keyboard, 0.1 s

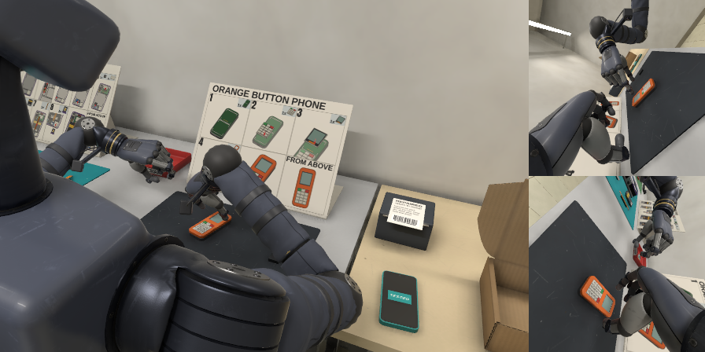R -101 517 803, 28 90 35, -79 0 62, 39, tips 15 10 124, 15 83 125, 6 44 74, -10 41 65, -22 40 59. L -228 499 904, 58 80 15, -76 46 45, 22, tips 16 -21 106, 17 -73 108, 6 -44 74, -10 -41 66, -22 -39 60. Base. Camera 575, 2 47 89, 100 -4 0

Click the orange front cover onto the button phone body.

R> d3 r10 s10 i2 e1 l1 x1
